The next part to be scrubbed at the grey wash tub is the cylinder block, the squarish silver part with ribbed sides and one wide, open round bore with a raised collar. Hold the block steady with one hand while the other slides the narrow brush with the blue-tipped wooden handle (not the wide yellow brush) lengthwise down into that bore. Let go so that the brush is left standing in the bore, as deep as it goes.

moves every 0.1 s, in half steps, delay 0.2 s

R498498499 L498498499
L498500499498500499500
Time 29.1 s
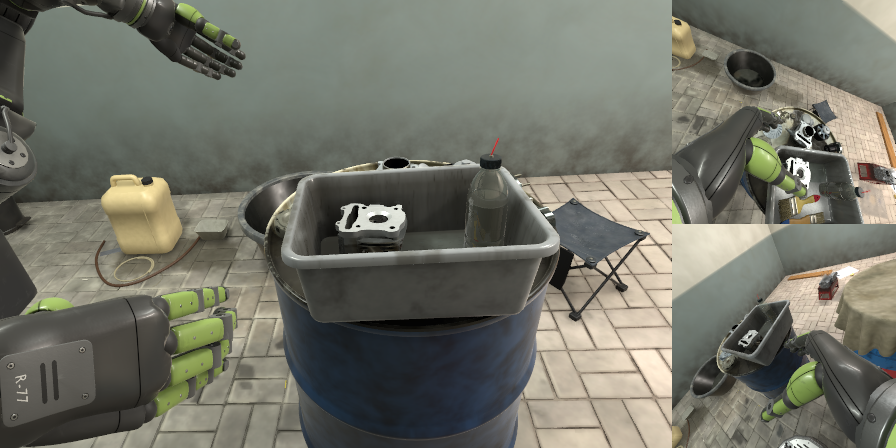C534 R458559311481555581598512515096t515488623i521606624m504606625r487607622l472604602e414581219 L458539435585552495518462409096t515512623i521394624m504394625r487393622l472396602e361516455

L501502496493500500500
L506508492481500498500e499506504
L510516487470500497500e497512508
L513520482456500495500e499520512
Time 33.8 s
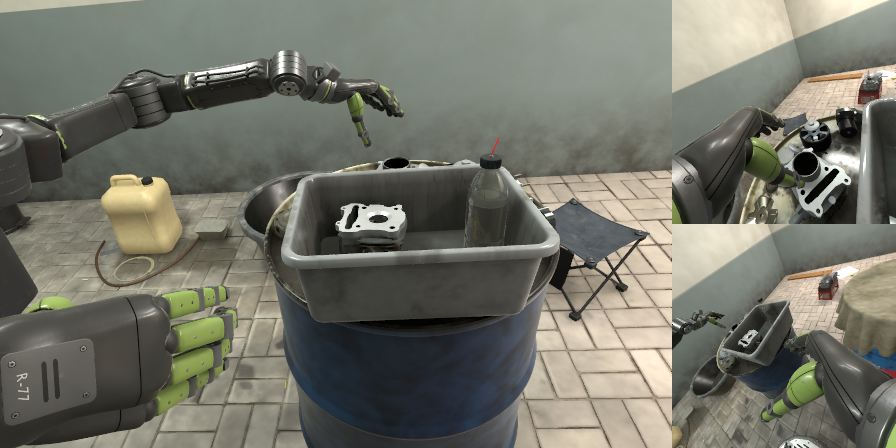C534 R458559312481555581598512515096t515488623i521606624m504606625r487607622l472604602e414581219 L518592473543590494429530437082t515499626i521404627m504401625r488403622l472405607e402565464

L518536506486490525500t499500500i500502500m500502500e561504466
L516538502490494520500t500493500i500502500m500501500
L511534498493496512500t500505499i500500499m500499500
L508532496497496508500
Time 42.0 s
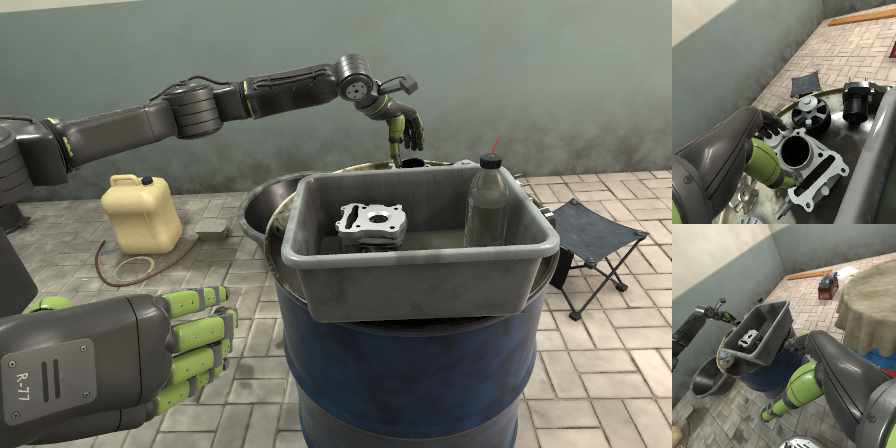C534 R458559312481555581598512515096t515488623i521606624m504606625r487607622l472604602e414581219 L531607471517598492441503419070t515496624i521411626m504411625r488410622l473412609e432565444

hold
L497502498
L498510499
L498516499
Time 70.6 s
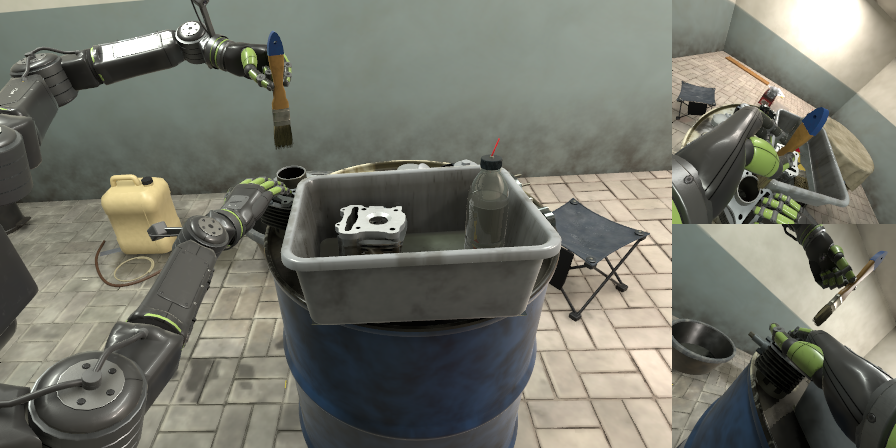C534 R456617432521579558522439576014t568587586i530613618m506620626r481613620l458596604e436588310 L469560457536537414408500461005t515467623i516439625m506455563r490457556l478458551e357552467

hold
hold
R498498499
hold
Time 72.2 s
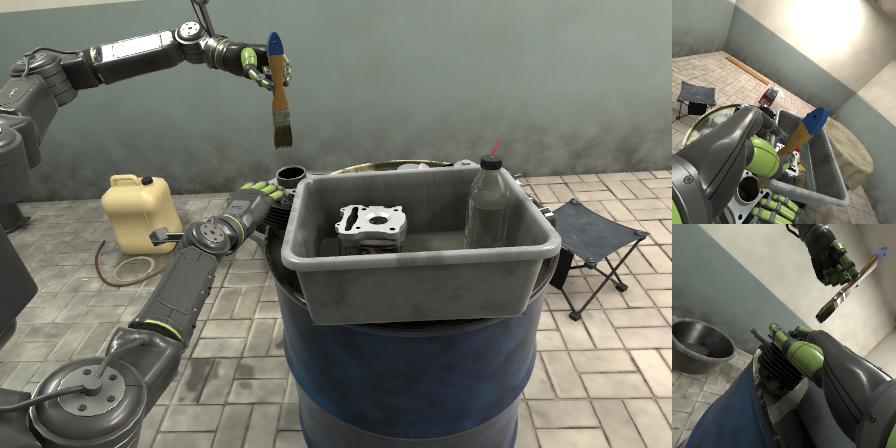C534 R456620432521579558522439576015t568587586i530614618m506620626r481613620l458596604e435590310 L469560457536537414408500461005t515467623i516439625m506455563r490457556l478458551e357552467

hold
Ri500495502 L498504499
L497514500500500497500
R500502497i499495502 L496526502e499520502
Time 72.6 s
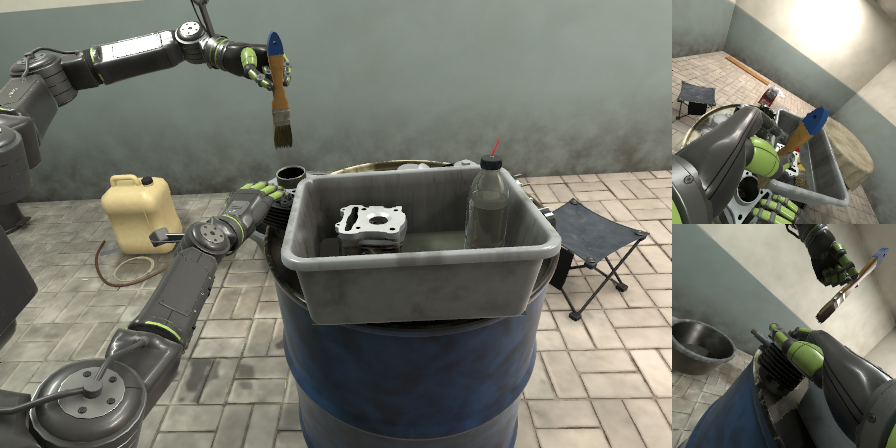C534 R456620432521579558522438576014t568587586i530614618m506620626r481613620l458596604e435591310 L469560457536537414408500461005t515467623i516439625m506455563r490457556l478458551e357552467

Ri499495502 L496536502501500498500e499526502
Ri499494502 L498542503501500498500e499526502
L499544502e499526502
R501502498i499494502 L500548500e500526503
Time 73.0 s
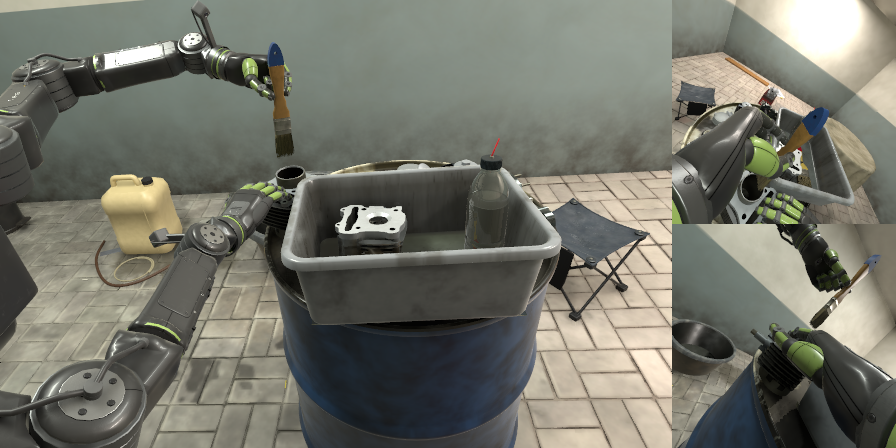C534 R456620432521578558522438575014t568587586i530614618m506620626r481613620l458596604e435591310 L468566458536536414408501461005t515467623i516439625m506455563r490457556l478458551e356555467

Re498498506 L500552497e502530501
Ri499494502 L500558497e501534498
L500566497e506538499
Ri499494502 L498568499e502542497
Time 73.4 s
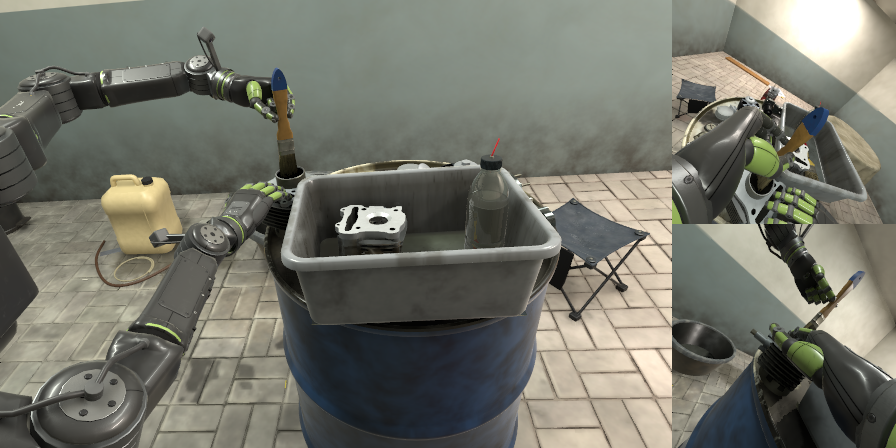C534 R456620432521578559522438575014t568587586i530613618m506620626r481613620l458596604e435591310 L468577458537536414408502461005t515467623i516439625m506455563r490457556l478458551e356561467

L498564499e507538498
Ri499494503 L500554497e507530498
Ri499494503 L500540497e502524497
L501524496504500501500e504516498
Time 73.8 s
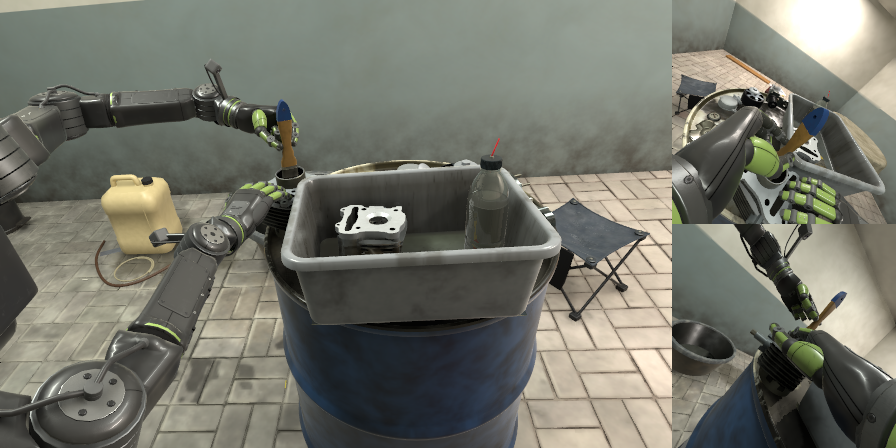C534 R456620432521578559522438575014t568587586i530613618m506620626r481613620l458596604e435591310 L468592458536536414408502462005t515467623i516439625m506455563r490457556l478458551e357569467

Ri499493502 L503514492508500503500
L505504486511498506500t503487496
Ri499493502 L507500480516498509500
L509500479516500509500
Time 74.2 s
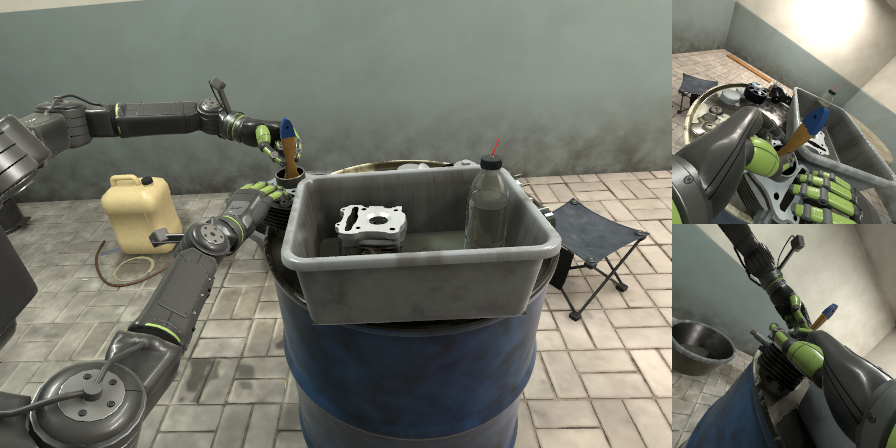C534 R456620432521578559522438575014t568587586i530613619m506620626r481613620l458596604e435591310 L469598457536538415408502462005t515467623i516439624m506455563r490457556l478458551e358573466

L509500482514500508500
L506498485512500507500
Ri499492503 L503498490509500504500t500487496
L502500491t500494498i501507498
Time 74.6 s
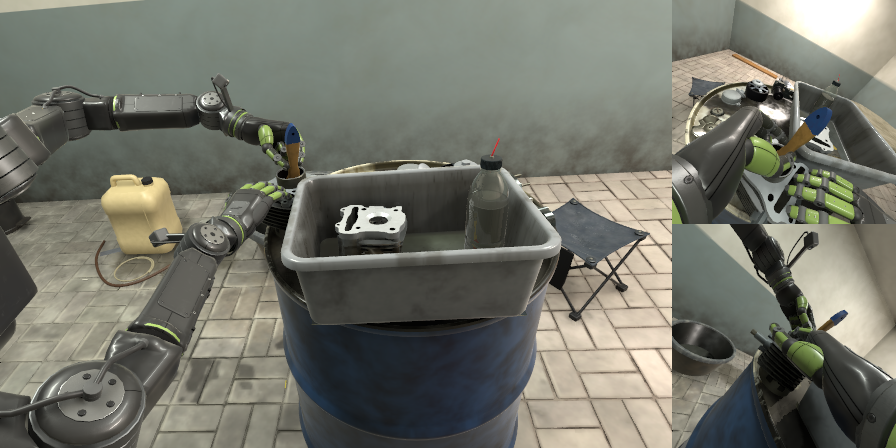C534 R456620432521578559522438575014t568587586i529613618m506620626r481613620l458596604e435591310 L471599454534550420408501461005t517467623i516439624m506455563r490457556l478458551e358569467

L501500496502500501500t501500500i500501500
Ri500492503 Lt500502500i500498500
Lt500504500i500496500
Lt499507500i500493500m500500502r500501502l500501501
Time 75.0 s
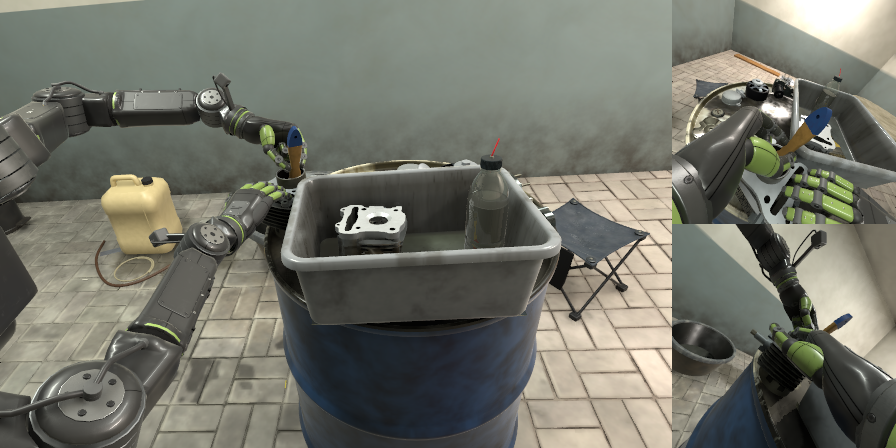C534 R456620432521578559522438575014t568587586i529613618m506620626r481613620l458596604e435591310 L471599453533553422408500461006t518468624i516439625m506455563r490457556l478458551e359567467

Lt498507501i499494501m500501506r500500504l500500503
Li499495501r500501504l500501504
Lt498502500m500500506r500503504
Lm500500505r500503504l501502505
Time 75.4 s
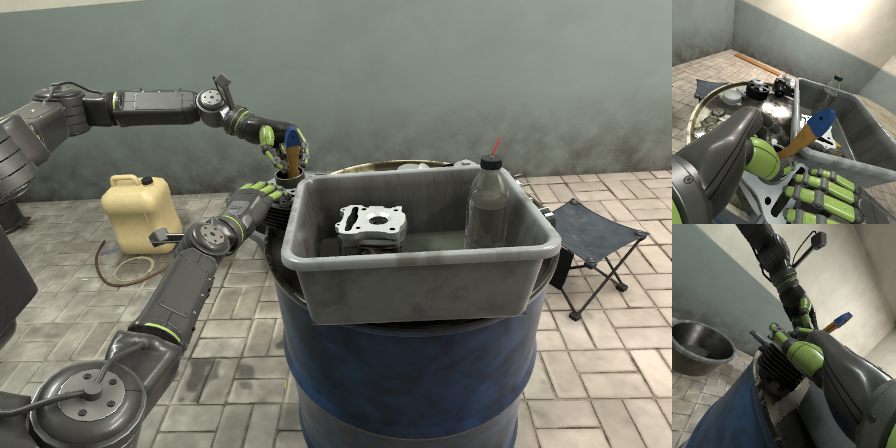C534 R456620432520578559522438575013t568587586i530612619m506620626r481613620l458596604e435591310 L471600453533554422408500461015t517474624i516433625m506455565r490458558l478459552e359567467

Ri498493503 Lt499500500m500501505r500501505l501502503
Ll501501503
Ri498494502 Lm500500502r500500502
Lr500500501l500500501
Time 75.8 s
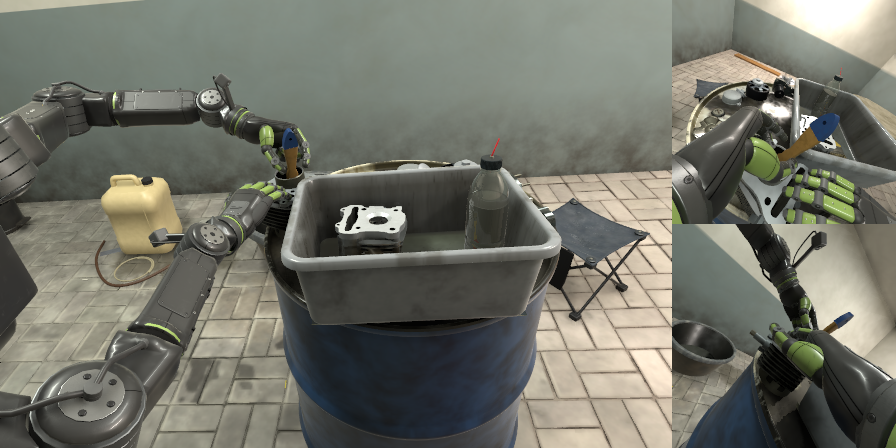C534 R456620432520578559522438575013t568587586i530612619m506620626r481613620l458596604e435591310 L471599453533554422408500461018t515476624i515430626m506456572r490460564l479461558e359567467

Ll500500501
hold
hold
L501498498
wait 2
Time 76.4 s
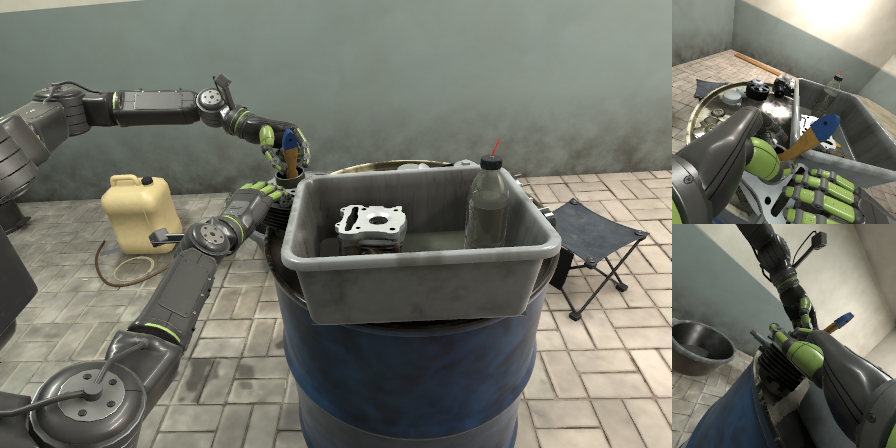C534 R456620432520578559522438575013t568587586i530612619m506620626r481613620l458596604e435591310 L471599453533554422408500461018t515477624i515430626m506456574r490460566l479461560e359567467

hold
R500494493 L489486517508498503500t500509500i500491500
R498484486e504498491 L482474534514494508500
R496472479e506500485 L479472534520492513500
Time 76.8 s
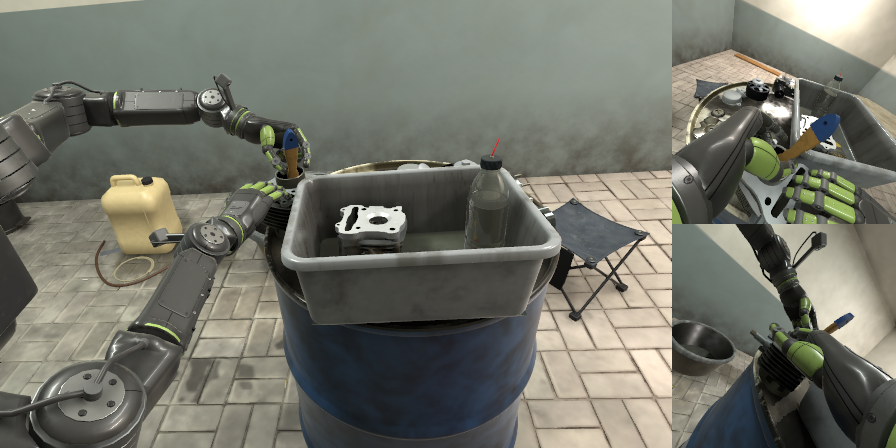C534 R456619432520578559522438575013t568587586i530612619m506620626r481613620l458596604e435591310 L471599453533554423408500461019t515477624i515430626m506456574r490460566l479461560e359567467

R492462474i499498501e512492481 L479474524525490514500i500497500
R491452466i500503499 L482478514526488515500t500511500i500489500
R489448454i501505498 L485484506528488516500
R493446440i501505498 L489486504529488517500
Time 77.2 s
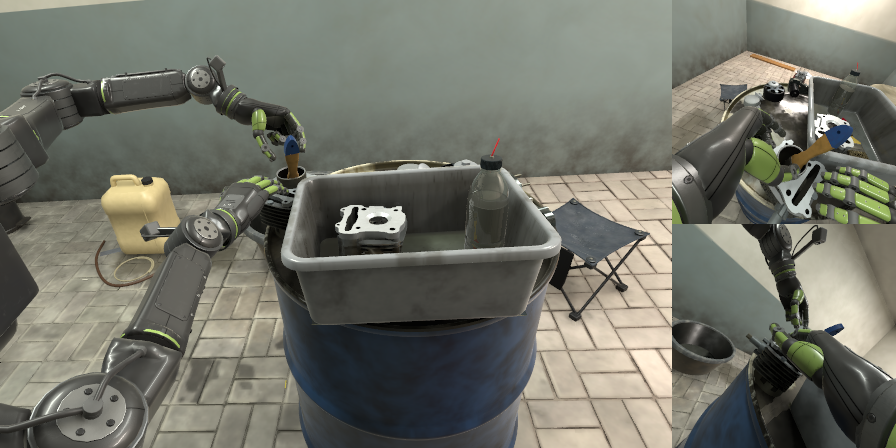C534 R455613428521579558522439576011t568587586i528607621m506620626r481613620l458596604e437591306 L467595461532569435411499454032t515485624i515421626m506456574r490460566l479461560e355563467

R496448429i501503499 L489488502528488516500
R495448424 L490488500529488515500e504492501
R494448422 L490490500529488515500
R494448422 L490492500528488516500
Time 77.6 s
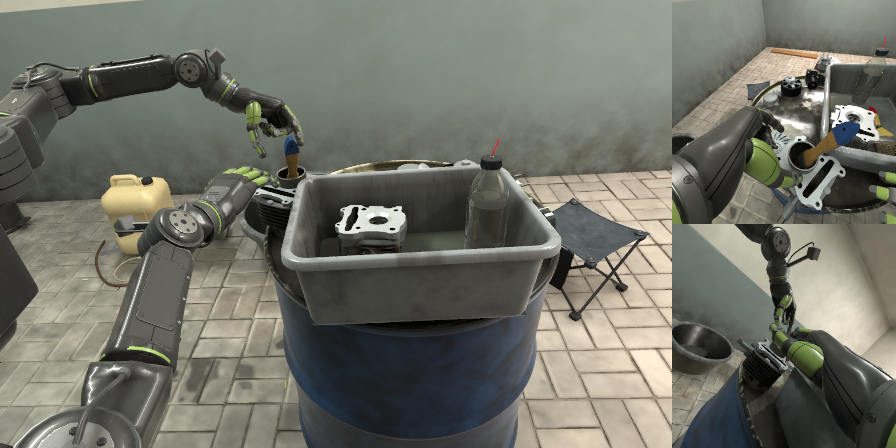C534 R454602414521579558522438576013t568587586i529612619m506620626r481613620l458596604e442586294 L465593463528585455416498446047t515495624i515411626m506456574r490460566l479461560e354558467

R494448422 L488492499528488516500
R495454431 L491492498526490515500
R496460439 L492494497522492514500
R498470453 L494494498517492511500
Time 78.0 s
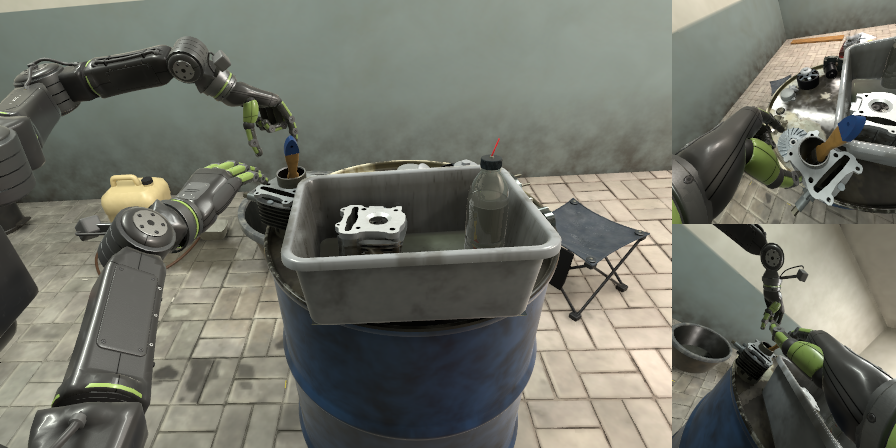C534 R453591397521579558522438576013t568587586i529612619m506620626r481613620l458596604e445579277 L462592465520595477422502438047t515496624i515411626m506456574r490460566l479461560e356556467

R497480468 L496496499512494507500
R496488485
hold
hold
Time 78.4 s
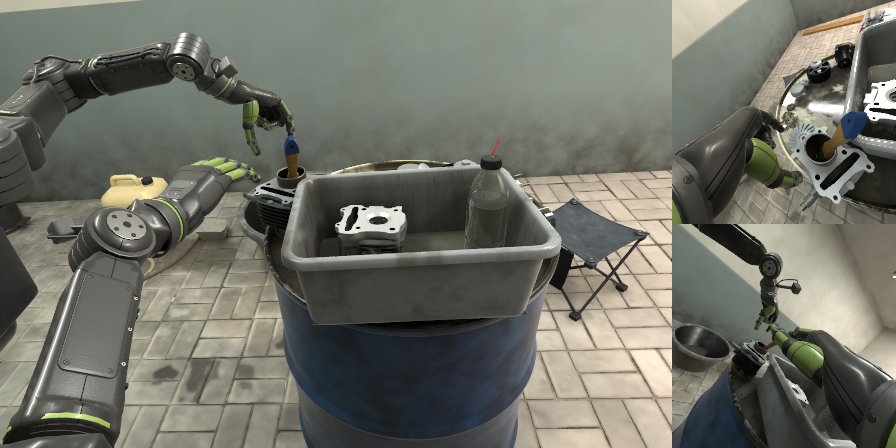C534 R452585389521579558522438576013t568587586i529612619m506620626r481613620l458596604e445573267 L461591465514598489425504434047t515496624i515411626m506456574r490460566l479461560e360556468

R497498498
hold
hold
hold
L495496496
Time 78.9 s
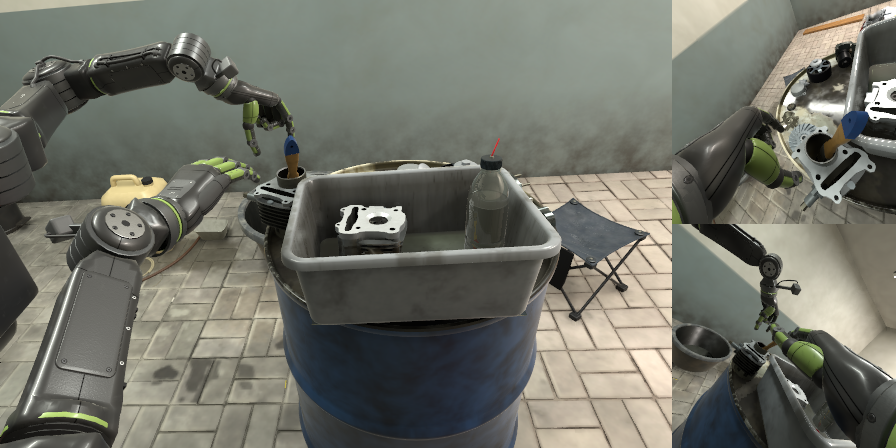C534 R452585389521579558522439576013t568587586i529612619m506620626r481613620l458596604e445572267 L461591465514598489425503434047t515496624i515411626m506456574r490460566l479461560e360556468

hold
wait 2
L500498497t500501500i500499500m500500501
Lt500504500i501495500m499499511r500500503l500500501
Lt500510500i503489500m498490532r499498527l501502514
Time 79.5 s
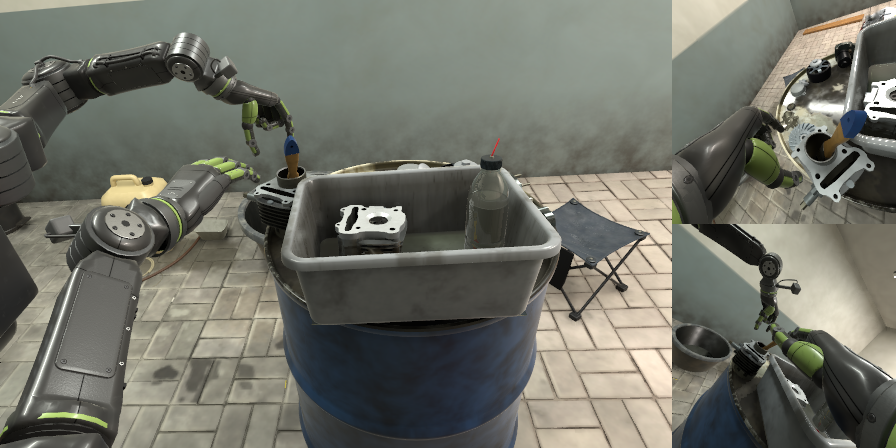C534 R452585389521579558522438576013t568587586i529612619m506620626r481613620l458596604e445572267 L461591465514598489425503434047t515496624i515411626m506456574r490460566l479461560e360556468

Lt500514499i505489500m498461547r497473551l499490538
Lt500512498i505490498m498441537r496440550l494458546
Lm500449517r499442528l492436527
Li501497499r500460504l495449506
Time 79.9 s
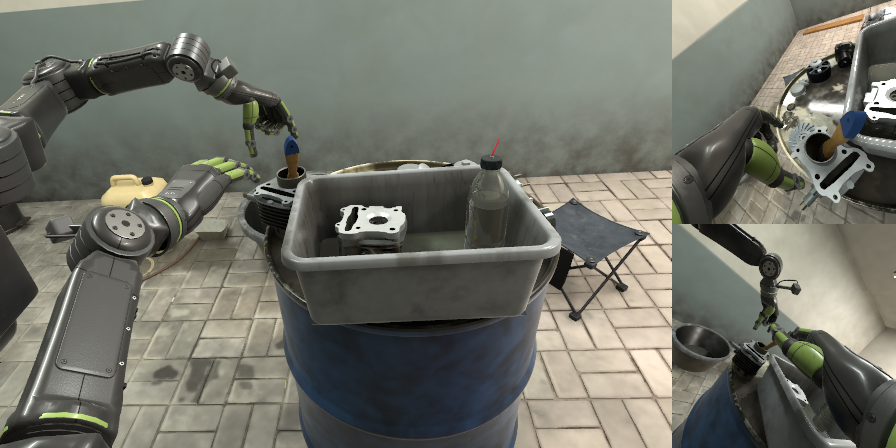C534 R452585389521579558522438576013t568587586i529612619m506620626r481613620l458596604e446572267 L461591465514598489425503434068t515505624i518400626m505446608r489458595l480463577e360556468

Lt500501500m500491500r501483498l499473494
Lm500497500l500491496
hold
Lt500497501i500501501m500501500r500501500l500499500
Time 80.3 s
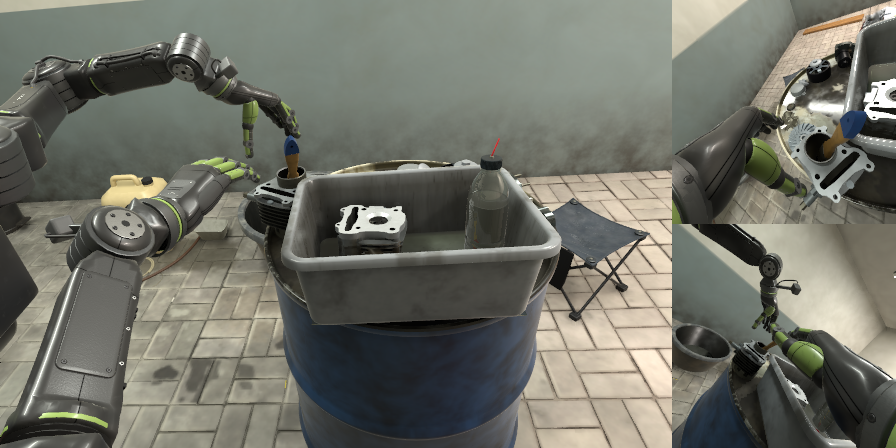C534 R452585389521579558522438576013t568587586i529612619m506620626r481613620l458596604e446572267 L461591465514598489425503434096t515512623i521397625m504395625r488396622l472400605e360556468

L499500494t500488502i500510501m500512500r500512500l500504502
L504508491t500495501i500503501m500501500r500507500
L511516483t500494500i500504500m500504500r500503499l500502501
L515522476t500497500i500503500m500505500r500503500l500504502
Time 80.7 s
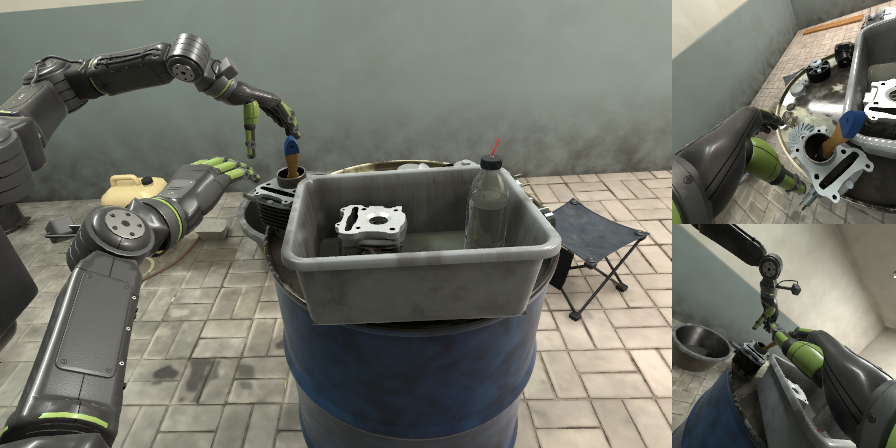C534 R452585389521579558522438576013t568587586i529612619m506620626r481613620l458596604e446572267 L462592465514598489425504434089t515505625i521402626m504400625r488400622l472399604e360556468

L518526476t500496500i500503500m500504500r500504500
L519528475i500502500m500505500l500501500
L517528475t500494501m499500500l500501501
L514526478t500488501i500505501m500502500
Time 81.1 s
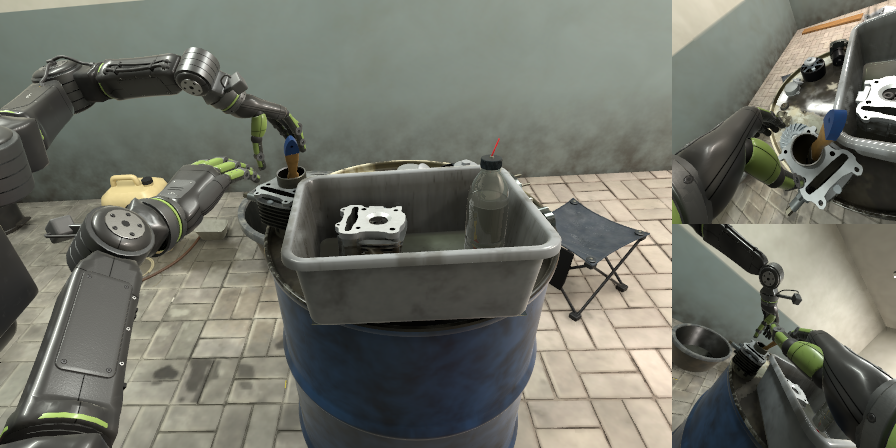C534 R452585389521579558522438576013t568587586i529612619m506620626r481613620l458596604e445572267 L466597460514598489425503434082t515501625i521404626m504404626r488404622l472403606e364556468

L509522484500498500500t500498500i500499500
L507516488t500495500i500502500m500502500
L504510491t500508499i500499499m500501500
L502506494
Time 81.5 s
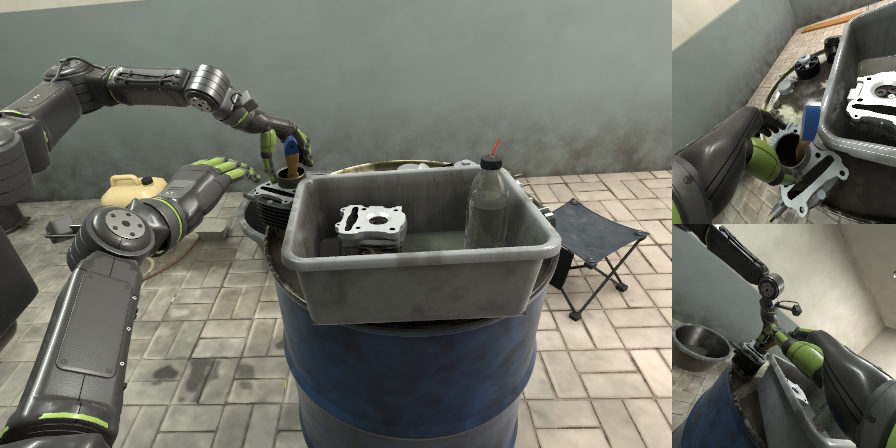C534 R452585389521579558522439576013t568587586i529612619m506620626r481613620l458596604e446572267 L469603456514598489425503434073t515494625i521406626m504405626r488405622l472404606e369556469

L500502497
hold
hold
hold
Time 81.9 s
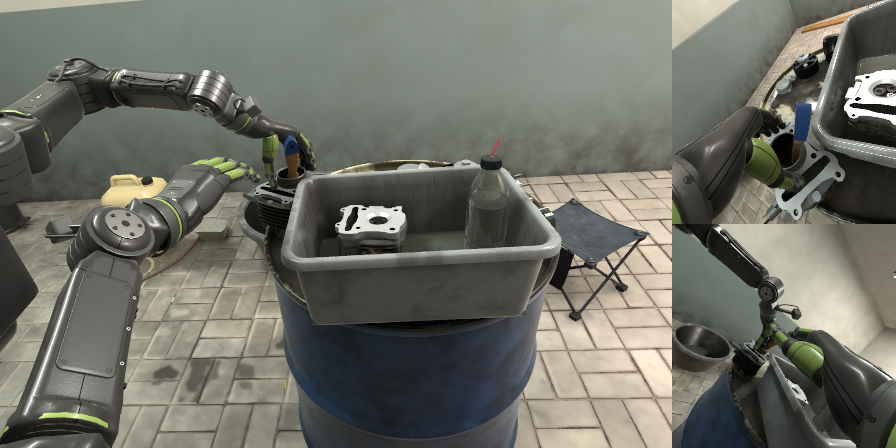C534 R452585389521579558522438576013t568587586i529612619m506620626r481613620l458596604e446572267 L470605456514598489425503434080t515501624i521406626m504406626r488405622l472404607e371557469

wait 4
L496496499t500499500r500502500l500502501
Lt500494501i500503501m500502500r500506500l501505502
L496498499t500496500i500504500m500505500r500504500l501502501
Lt500497500r500504500l500504501
Lt500498499m500505499r500504500l500504501
Lt500497500i500503500m500505500r500505500l500505501
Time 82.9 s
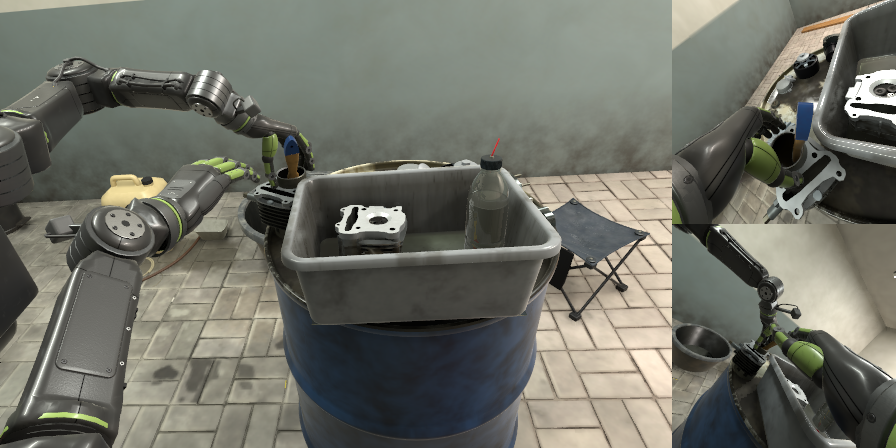C534 R452585389521579558522438576013t568587586i529612619m506620626r481613620l458596604e446572267 L469605456514598489425503434074t515497625i521409626m504408626r488409622l473407608e370557469

Lt500496500i500504500m500505500r500505500l500507501
Lt500495500i500504500m500505500r500505500l500506500
Li500504500m500505500r500505500l500505500
Lt500496500i500504500m500505500r500505500l500504500
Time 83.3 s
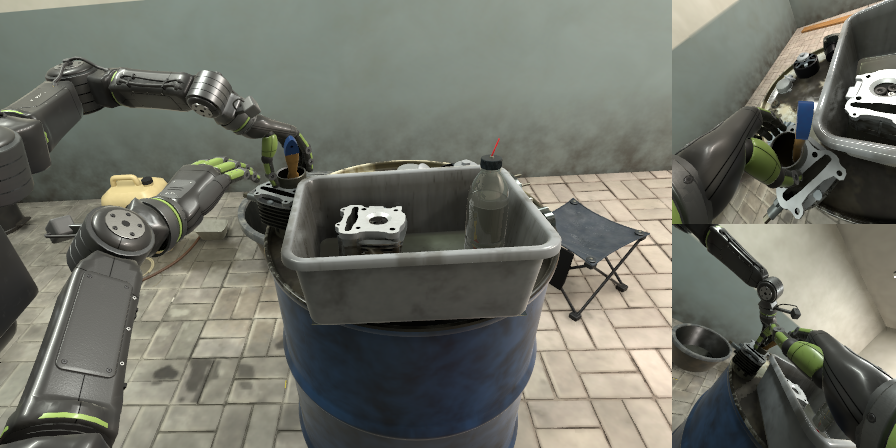C534 R452585389521579558522438576013t568587586i529612619m506620626r481613620l458596604e446572267 L469605456514598489425503434065t515494625i521412626m504415625r488414622l473414609e370557469

Lt500501500i500504500m500505500r500505500l500505500
Li500504500m499500500r500505500l500505500
Li500505500m500499500r500505500l500504500
Li500505500m500499500r500505500l500505500
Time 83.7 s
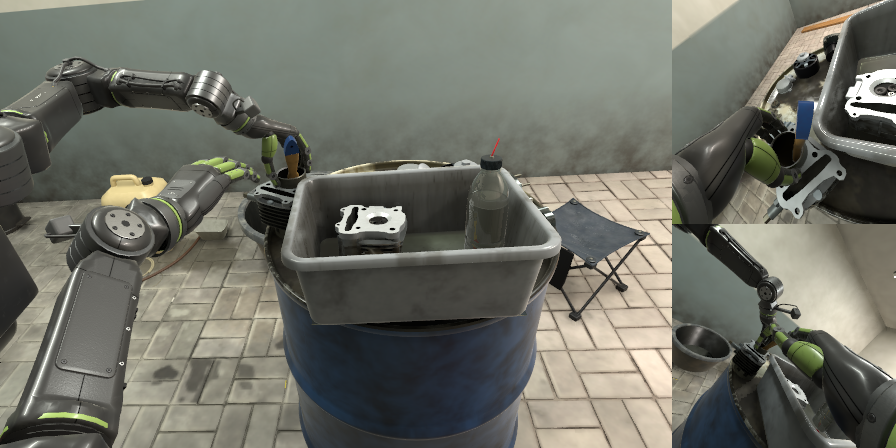C534 R452585389521579558522438576013t568587586i529612619m506620626r481613620l458596604e446572267 L469605456514598489425503434058t515492625i521418626m504420625r488422622l472422609e370557469

Lt500489499m501504499r500501500l500499500
Lt501477498i500510499m500507499
Lt502468494i500515497m500509498
Lt502470495i499516497
L498496499t502469494i499519497m501512498r500502500l500502500
hold
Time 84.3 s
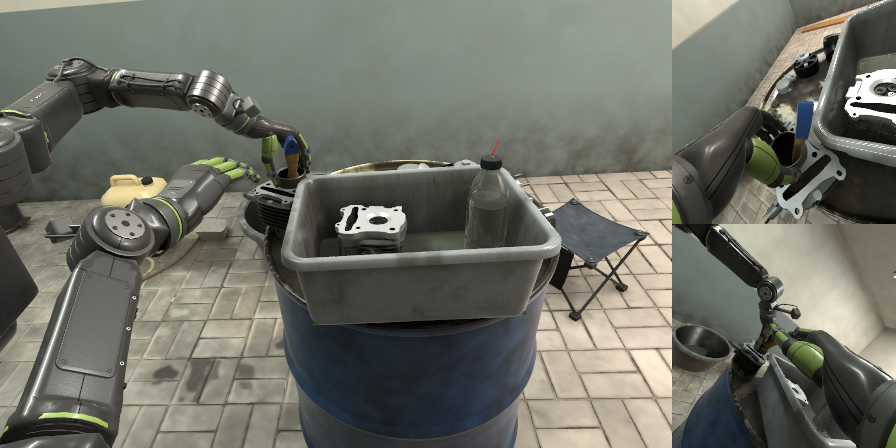C534 R452585388521579558522438576013t568587586i529612619m506620626r481613620l458596604e446572267 L469605456514598489425503434054t515489624i521419625m504420625r488425622l472423609e370557469

hold
Lm500511498
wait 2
L498494499
L498490499
L498486499
L497482498
L497476498
L498474496
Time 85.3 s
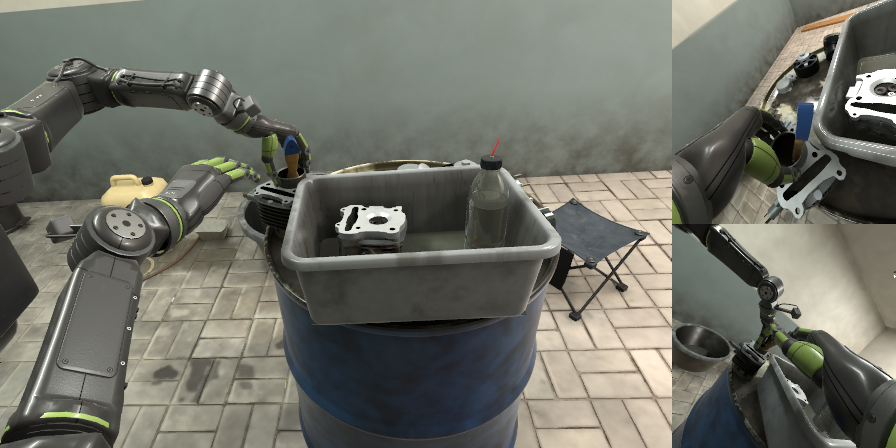C534 R452585389521579558522439576013t568587586i529612619m506620626r481613620l458596604e446572267 L469605456514598489425503434054t515489625i521420626m503421625r488427622l472425609e370557469

L498476496
L497474498
hold
hold
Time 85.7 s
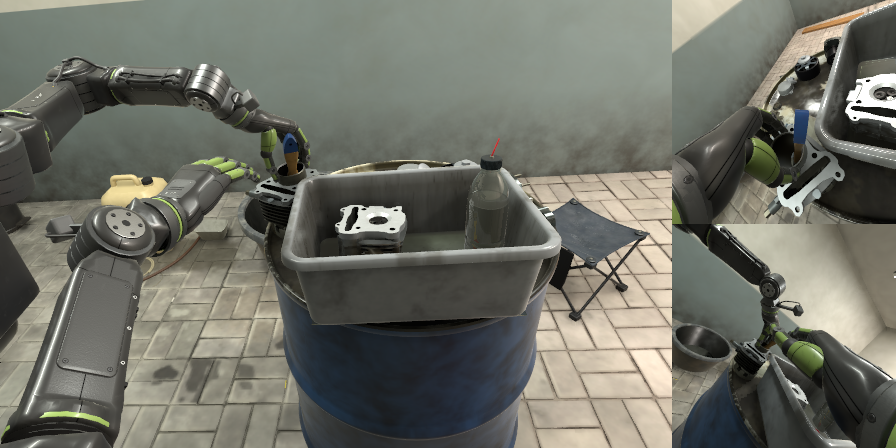C534 R452585389521579558522439576013t568587586i529612619m506620626r481613620l458596604e445572267 L469602456515598489425504434054t514489625i521420626m503420626r488427622l472425609e370557469

hold
L500490503500504500500
L504490511500508500500
L508490519499512502500
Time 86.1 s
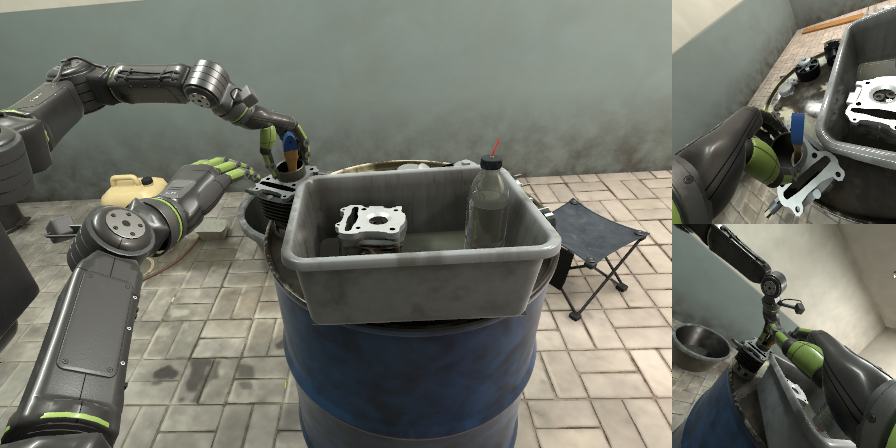C534 R452585389521579558522439576013t568587586i529612619m506620626r481613620l458596604e445572267 L469601456515598489425504434054t514489625i521420626m503420626r488427622l472425609e370557469

L510490523499516502500
L512490527500518500500
L514490528500518500500
L517490528500518500500
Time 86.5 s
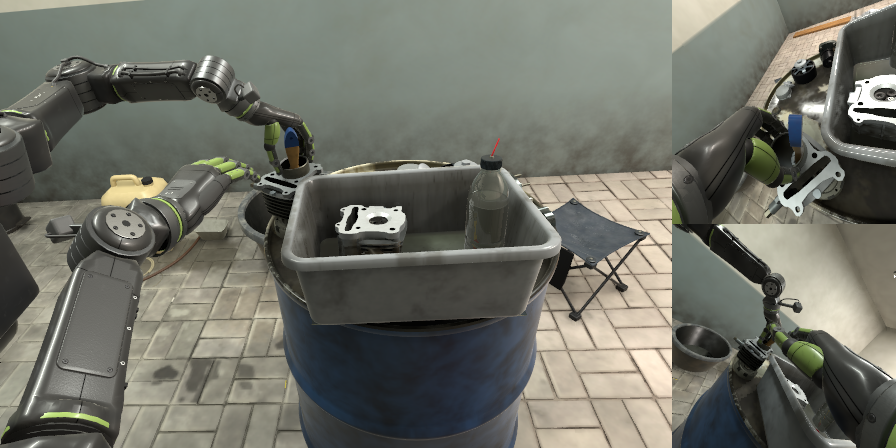C534 R452585389521579558522439576013t568587586i529612619m506620626r481613620l458596604e445572267 L471601460513598488419503441054t514489625i521420626m503420626r488427622l472425609e370556469

L521490526500518500500
L524490521500512500500
L528490516500508500500
L529490512
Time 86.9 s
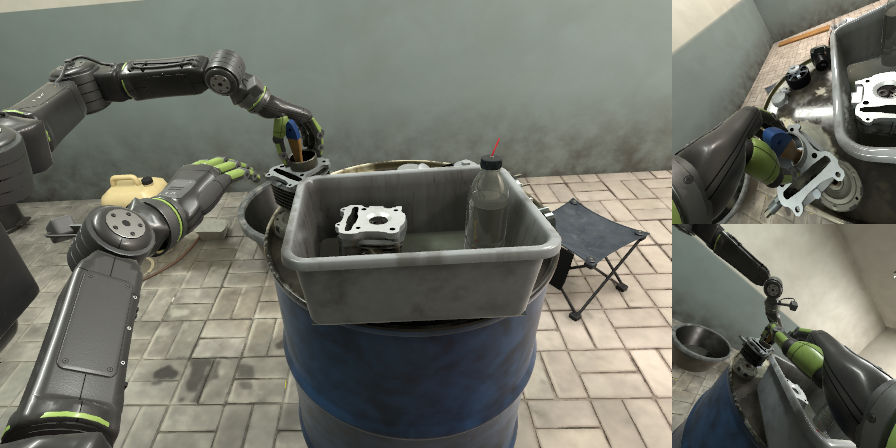C534 R452585389521579558522439576013t568587586i529612619m506620626r481613620l458596604e445572267 L476601467511598486412503453054t514489625i521420626m503420626r488427622l472425609e372557469

L524490508500502500500
L516490505t504468494
L510490503
hold
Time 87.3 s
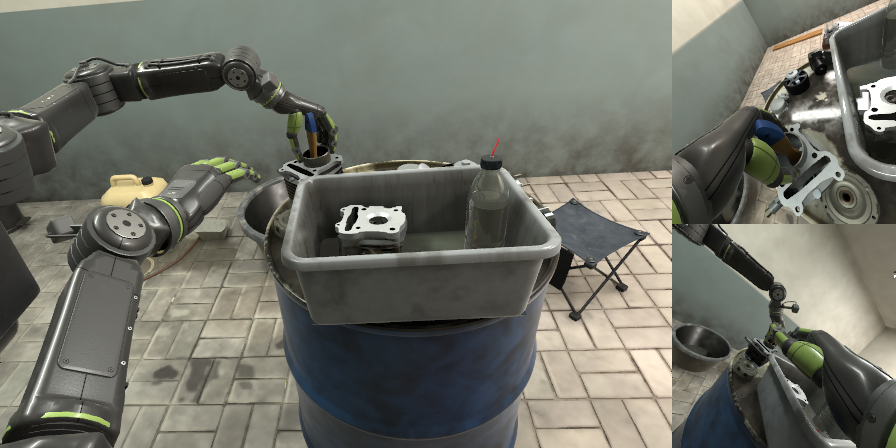C534 R452585389521579558522439576013t568587586i529612619m506620626r481613620l458596604e445572266 L482601470510598485410503457054t514489625i521420626m503420626r488427622l472425609e378558469

L498490499500500500500
hold
hold
L507490498500498500500
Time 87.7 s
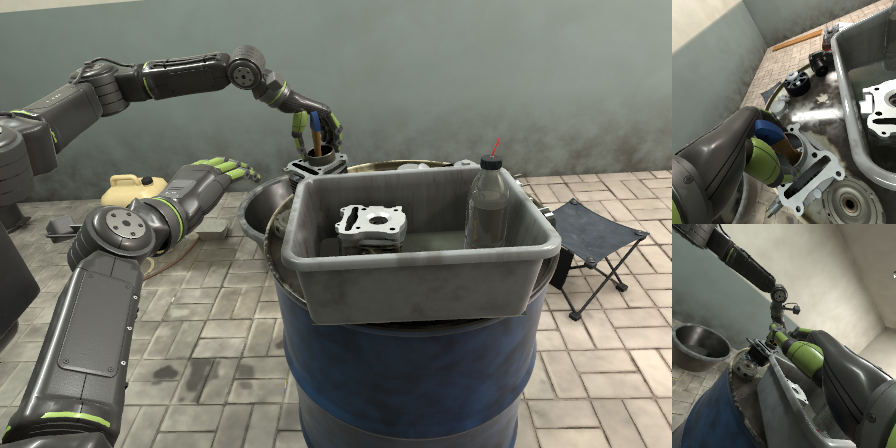C534 R452585389521579558522439576013t568587586i529612619m506620626r481613620l458596604e445572266 L484601471511598485410503457054t515489625i521420626m503420626r488427622l472425609e380558469

L518490499500496500500
L531490499500494500500
L538490499500492500500
L544488501500490500500
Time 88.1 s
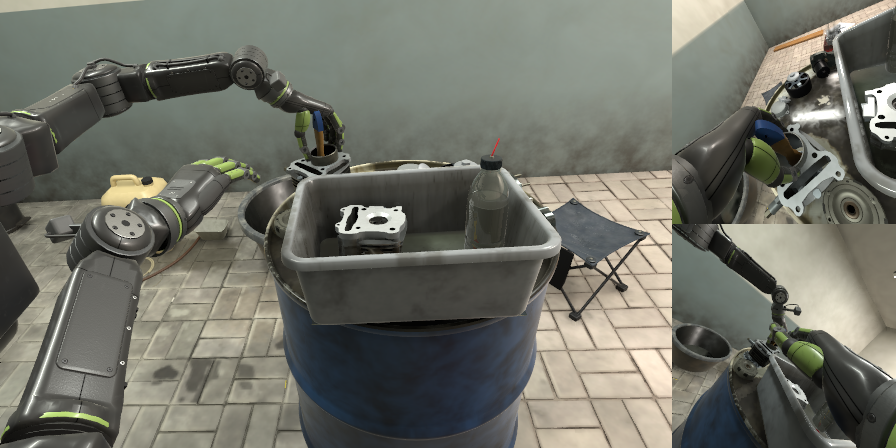C534 R452585389521579558522439576013t568587586i529612619m506620626r481613620l458596604e445572266 L487601471511598486410504456054t515489625i521420626m503420626r488427622l472425609e382559469

L547488501502490501500
L548490499499490502500e560502488
L552490497499490502500e562500482
L555488497499490502500e565502477
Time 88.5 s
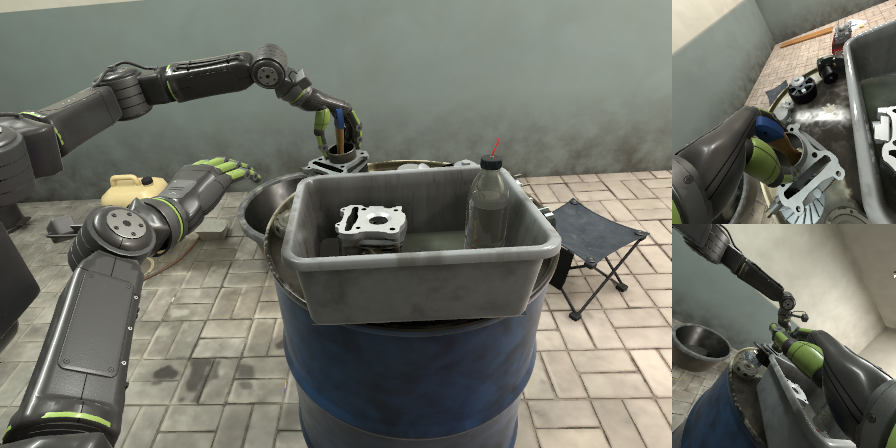C534 R452585389521579558522439576013t568587586i529612619m506620626r481613620l458596604e445572266 L497601472512598487414504450054t515489625i521420626m503420626r488427622l472425609e393561467

L556492495499492502500e569506472
L560492493499492502500e571502466
L560492493499492502500
L560490493499492502500
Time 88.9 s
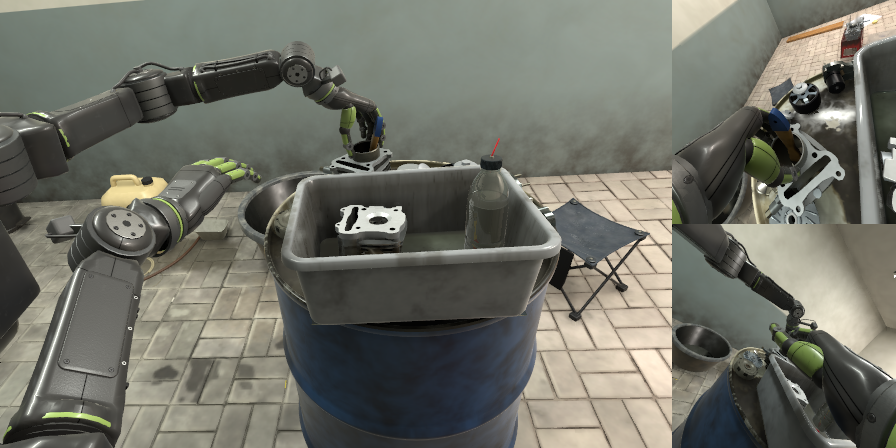C534 R452585389521579558522439576013t568587586i529612619m506620626r481613620l458596604e445572266 L510601472512598486417502444054t515489625i521420626m503420626r488427622l472425609e407562462

L560490493498490503500
L553492493498492503500
L546490492499494502500
L532490494500494500500
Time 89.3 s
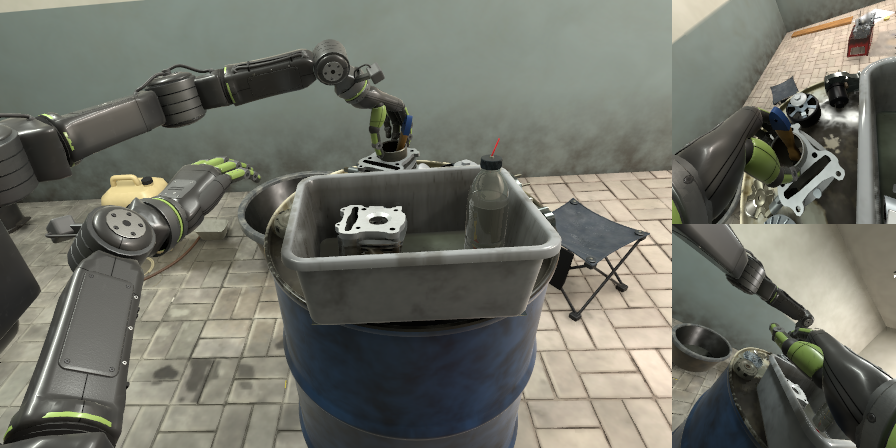C534 R452585389521579558522439576013t568587586i529612619m506620626r481613620l458596604e445572267 L524602471511598485421499438054t515489625i521420626m503420626r488427622l472425609e423561452

L519490495500496500500
hold
hold
L492488497m501512497
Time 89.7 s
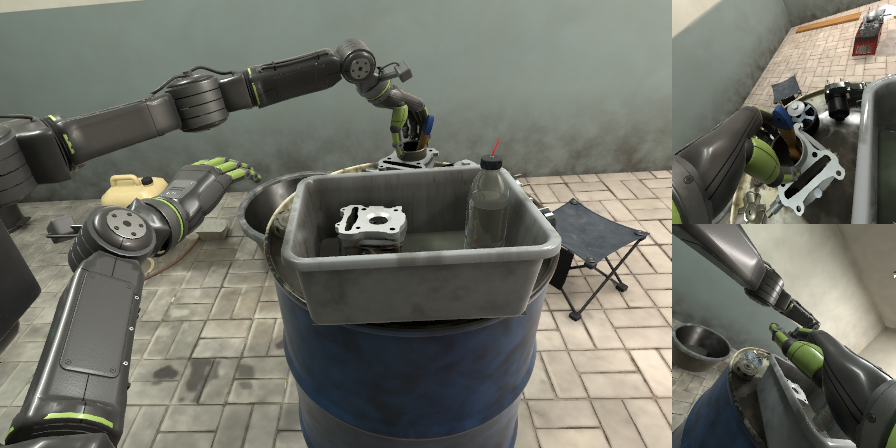C534 R453585389521579558522439576013t568587586i529612619m506620626r481613620l458596604e445572267 L533603470510598484424498435054t515489625i521420626m503420626r488427622l472425609e435560441

hold
hold
hold
hold
